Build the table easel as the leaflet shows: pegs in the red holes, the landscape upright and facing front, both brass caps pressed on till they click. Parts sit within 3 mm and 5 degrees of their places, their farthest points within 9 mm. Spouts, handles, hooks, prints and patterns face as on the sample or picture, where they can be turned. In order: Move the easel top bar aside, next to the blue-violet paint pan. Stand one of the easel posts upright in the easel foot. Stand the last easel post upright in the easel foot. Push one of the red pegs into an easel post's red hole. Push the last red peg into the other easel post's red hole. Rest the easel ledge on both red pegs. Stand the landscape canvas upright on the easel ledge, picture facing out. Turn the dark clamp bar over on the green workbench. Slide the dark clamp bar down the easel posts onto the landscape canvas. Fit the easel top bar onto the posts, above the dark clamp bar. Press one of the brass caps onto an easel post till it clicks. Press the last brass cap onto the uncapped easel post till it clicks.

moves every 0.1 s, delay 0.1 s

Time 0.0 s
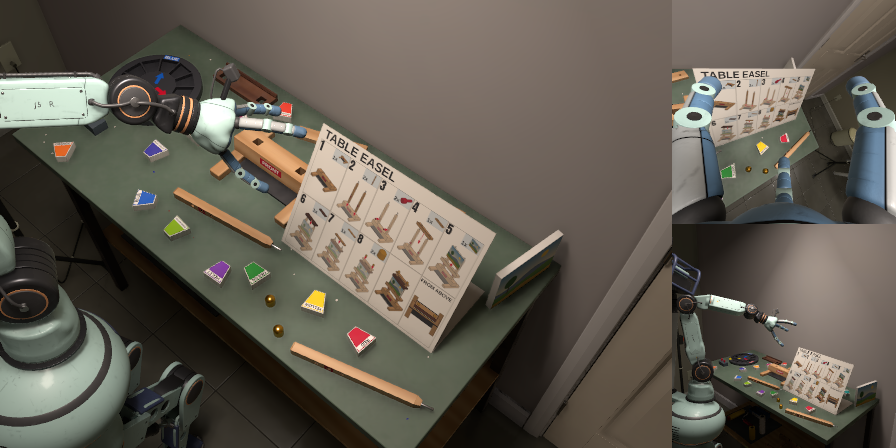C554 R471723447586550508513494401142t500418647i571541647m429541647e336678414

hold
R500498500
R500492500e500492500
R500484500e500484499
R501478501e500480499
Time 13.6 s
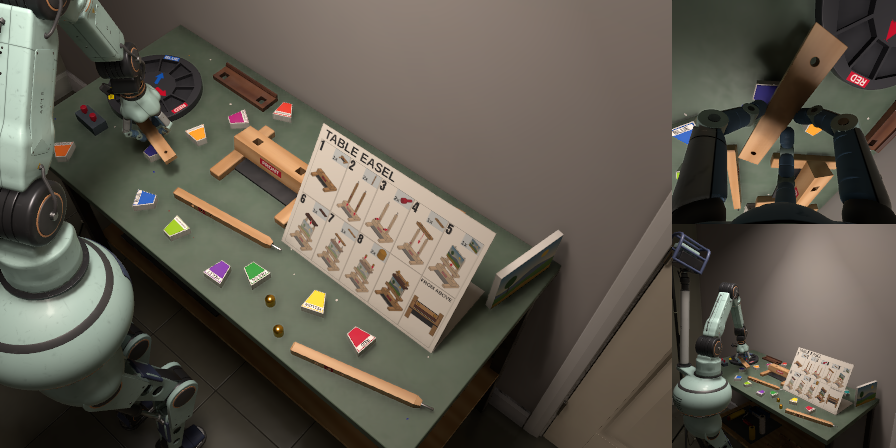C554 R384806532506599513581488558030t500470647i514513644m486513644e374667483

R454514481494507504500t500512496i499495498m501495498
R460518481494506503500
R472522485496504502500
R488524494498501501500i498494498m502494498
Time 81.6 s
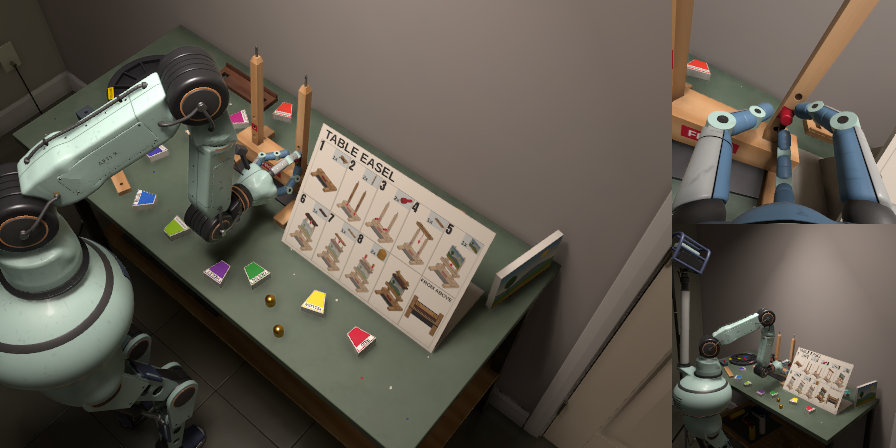C554 R469797502564514576576501435032t500477647i520511647m477513648e437702462

R476499504491492505500
R473500512488489506500m503498499
R472501515487489507500m502499499
R472503516486489507500
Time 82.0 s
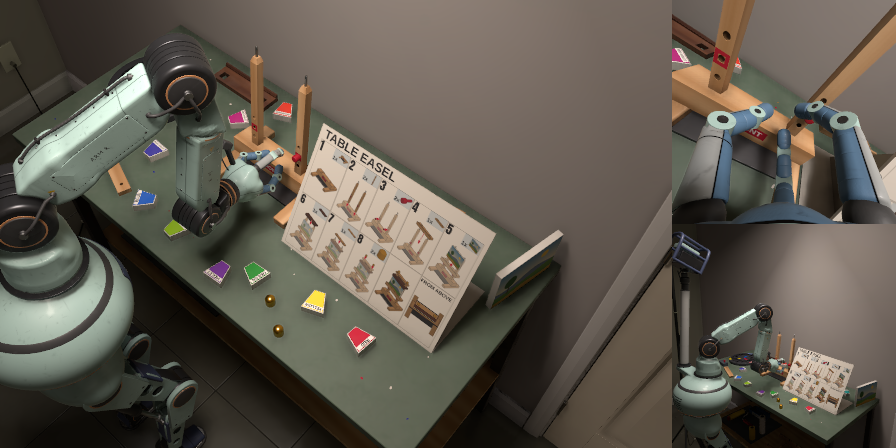C554 R458797504553529580584498445030t500477647i519511647m479512647e433694460

R472504516486489506500
R471505517485490506500
R470506519484491506500
R468506524483492506500
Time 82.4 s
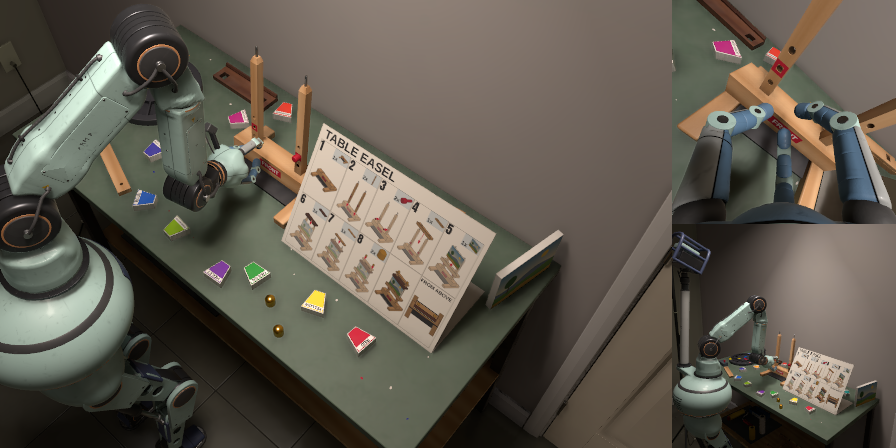C554 R445800511537550578591496459030t500477647i519511647m480512647e422683464

R466506527484493506500
R462505530484493505500
R458504532485493504500
R455502532487493503500
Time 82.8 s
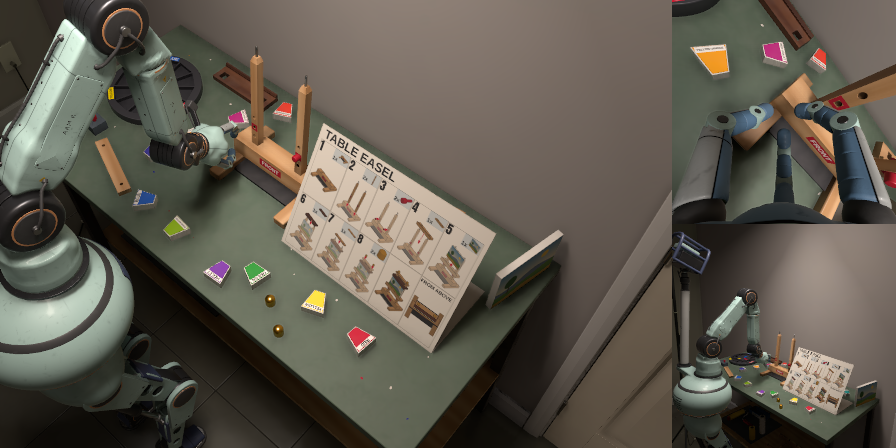C554 R429803522525570567595494471030t500477647i519511647m480512647e406674472

R453500530488493503500
R452499528489492502500
R451499525490491502500
R451500525490490502500
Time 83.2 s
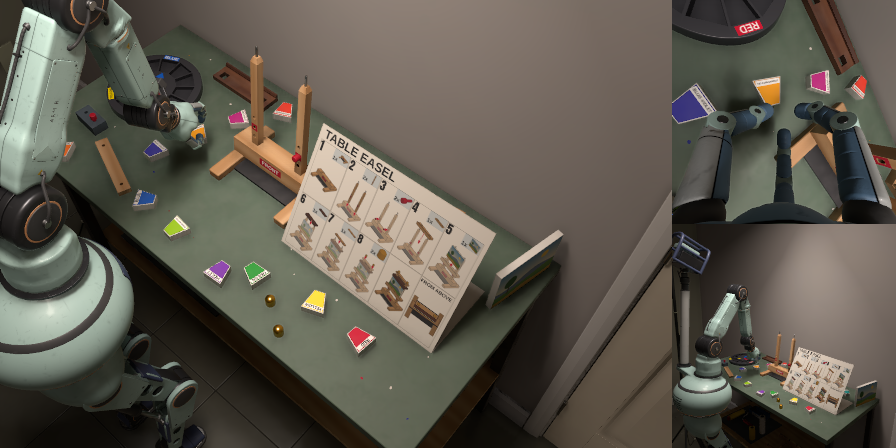C554 R408804534516582555598492483030t500477647i519511647m480512647e390669478

R452501525489490503500
R452501527488490503500
R452502527486489502500
R451502525485489502500
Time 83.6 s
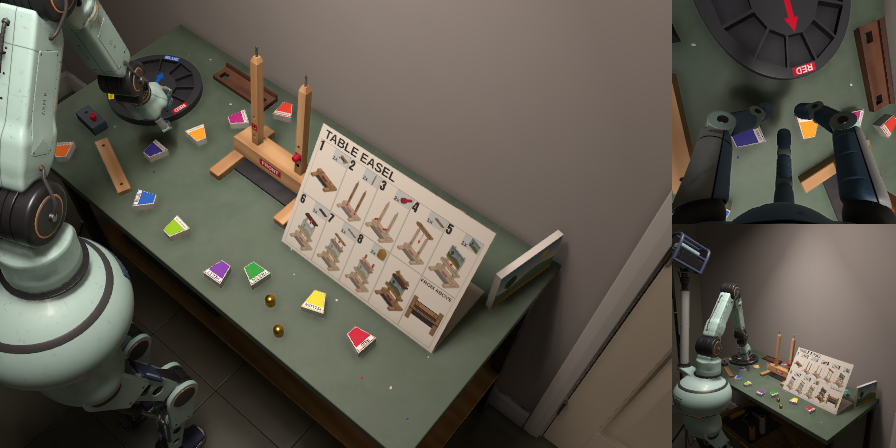C554 R387804545506591542600494499030t500477647i519511647m480512647e378668483

R450500522485490501500
R446498518484491500500
R446497513484491500500
R448496508486491501500
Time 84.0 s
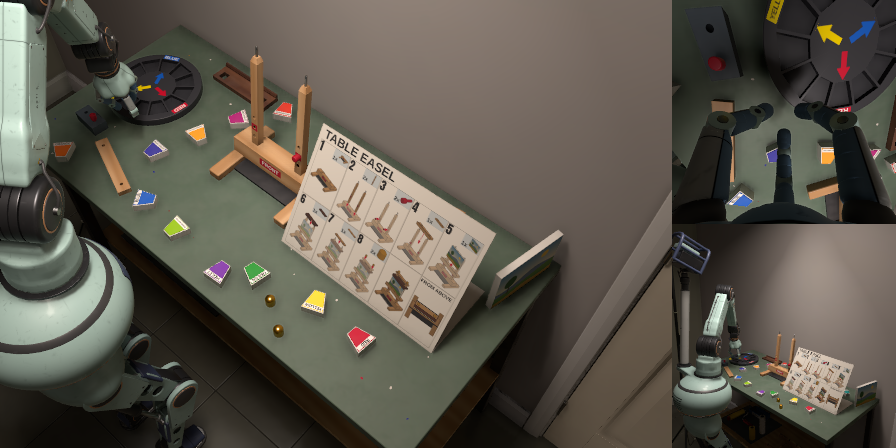C554 R365804553501598520599496515030t500477647i519511647m480512647e367671490

R449496504487492501500
R461502501489494500500
R474508499493495500500
R487509499
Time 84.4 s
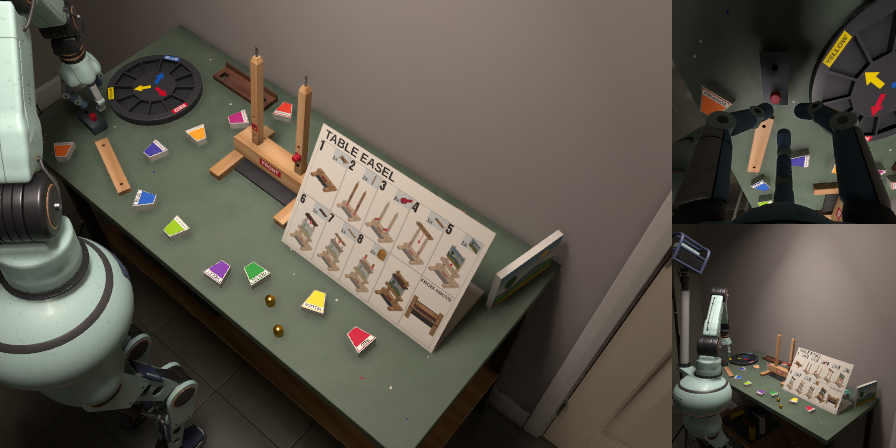C554 R345804554501600502596499526030t500477647i519511647m480512647e356676495

R496504500499499501500
hold
hold
hold
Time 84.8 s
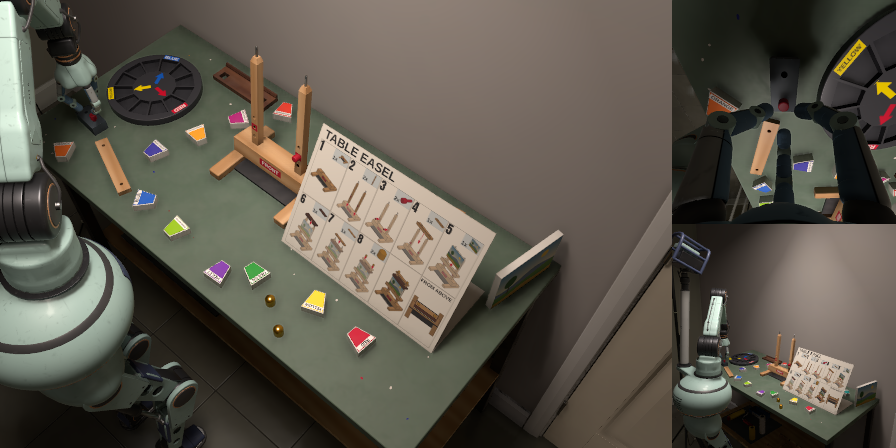C554 R343806554500600500596500528030t500477647i519511647m480512647e354678497

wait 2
R500505500500501500500
R499511500
R499514500
R500514500
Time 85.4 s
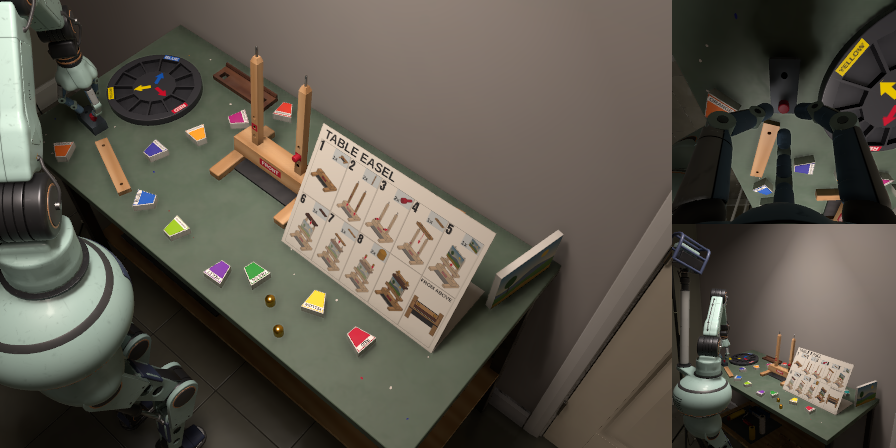C554 R343808554500600500596500527030t500477647i519511647m480512647e354679498

R500513500
R500510501
R500506500
R500502500
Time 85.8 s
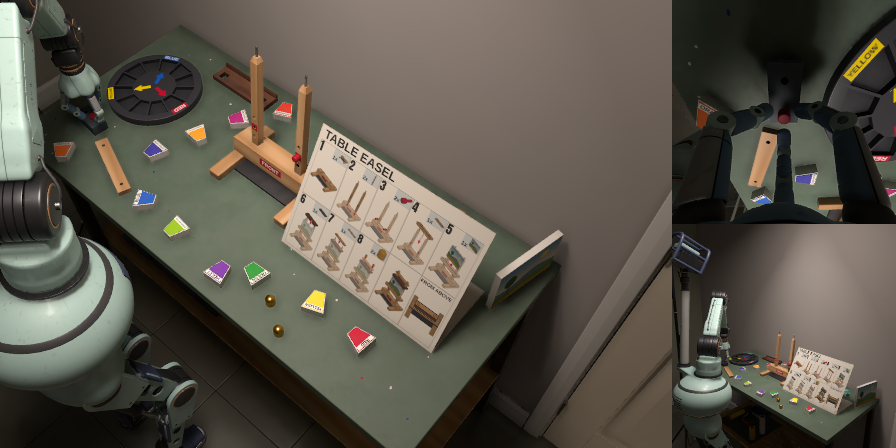C554 R343813554500600500596500527030t500477647i519511647m480512647e354682501

hold
hold
Rt500512500i490494500m510494500
hold
Rt500507500i495497500m507496500
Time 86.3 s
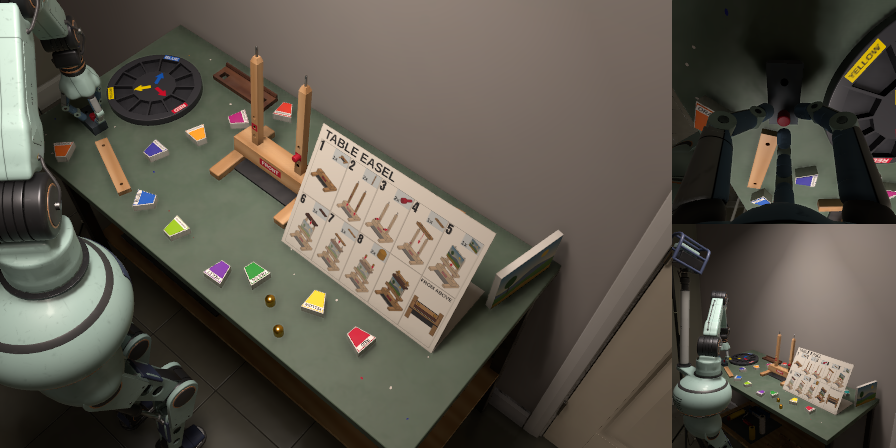C554 R343814554500600500596500527025t500480647i518510647m481511647e354683501

Rt500502499i498499499
Rt500505498i494497497m505497497
Rt500508496i490494495m509495495
Rt500509496i489494494m510494494
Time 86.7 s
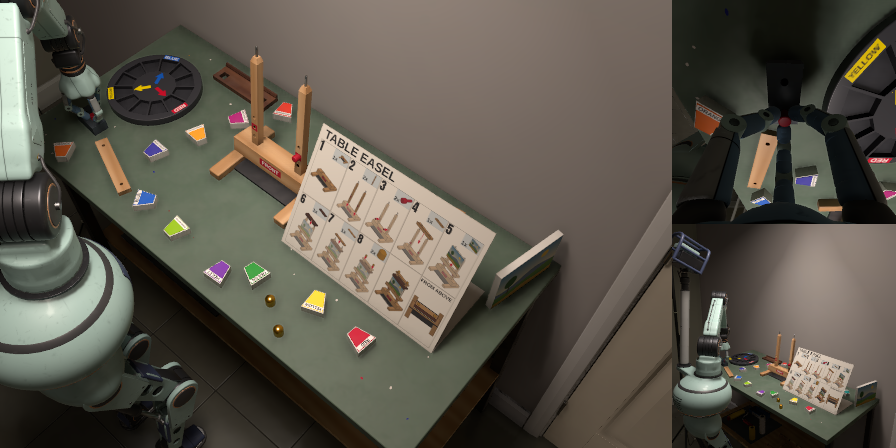C554 R343814554500600500596500527013t500487647i513507647m487508647e354683501

Rt500508496
hold
Rm510494494
Rt500508496i489494494m511494494
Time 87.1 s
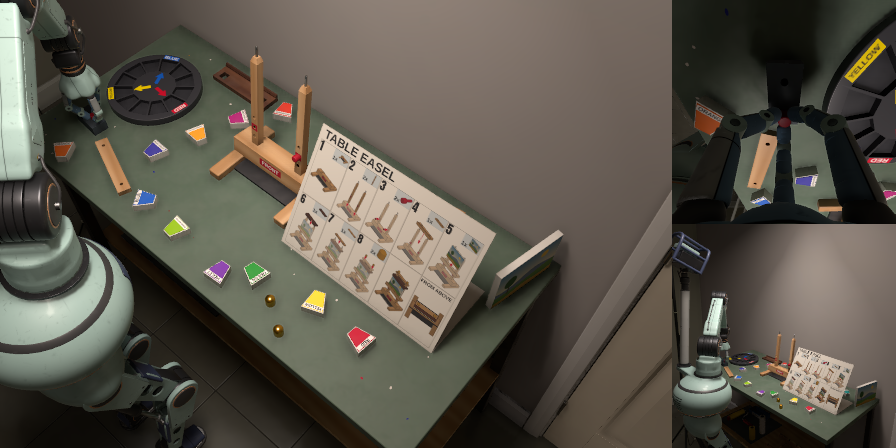C554 R343814554500600500596500527011t500488647i512507647m487507647e354683501

R500494500
R500483500
R498477501503501501500t500509496
R495478504508501504500
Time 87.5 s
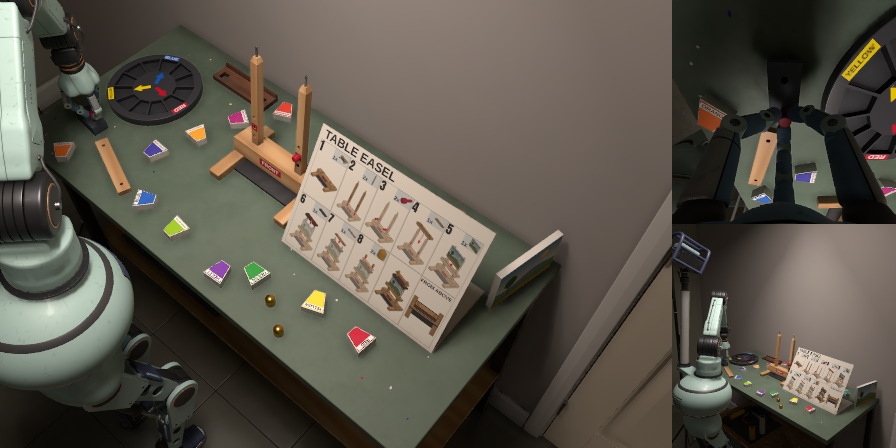C554 R343811554500600500596500527011t500488647i512507647m487507646e354681499

R493484506512502506500
R492492508515503506500
R491496509517503506500
R489496510518503505500
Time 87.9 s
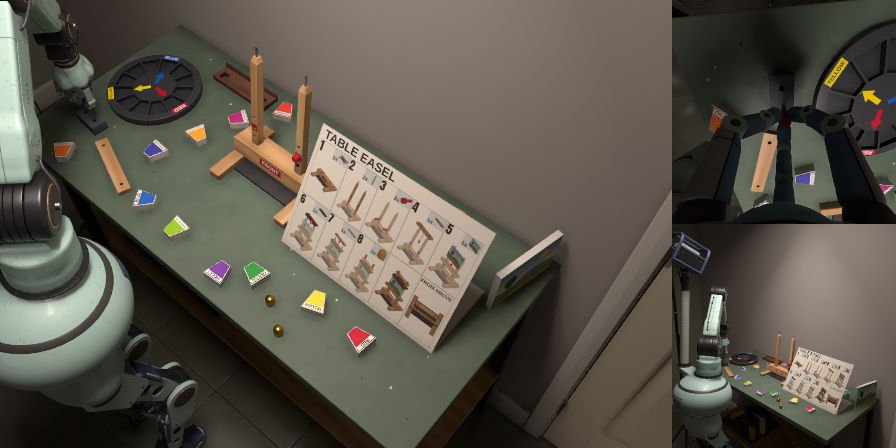C554 R340804557493598517597503524011t500488647i512507647m488507646e355674493

R487494511519503504500
R486495511518503504500
R485495511518504505500
R484495511517504504500
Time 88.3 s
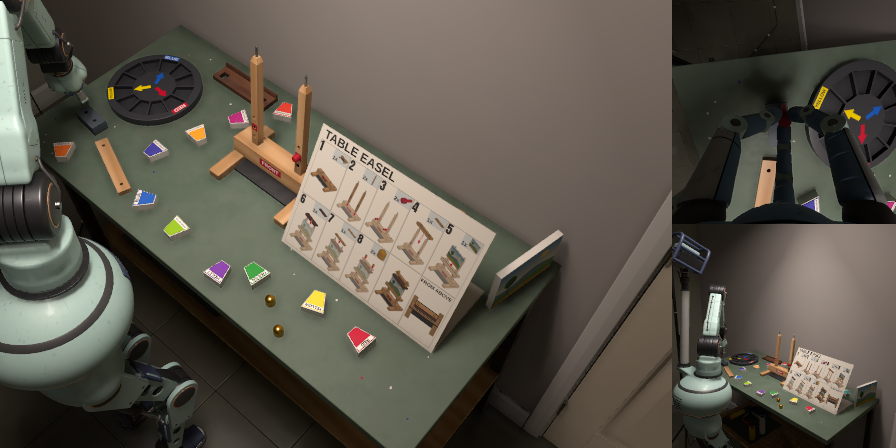C554 R334801562487589543598504521011t500488647i512507647m488507646e354672491

R486495510515504503500
R488496509512503502500
R492498506507502502500
R497499502503501501500
